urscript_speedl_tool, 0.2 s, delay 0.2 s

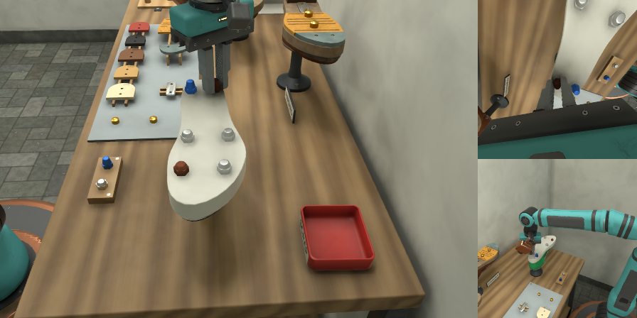R -32 317 543, 1 100 0, -79 0 -62, 15. Camera 1263, 1 66 75, 100 -1 0

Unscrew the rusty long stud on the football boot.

speedl(in_tool([0.000, -0.002, -0.001, 0.00, 0.00, -0.10]), a=5)
rq_move(186)
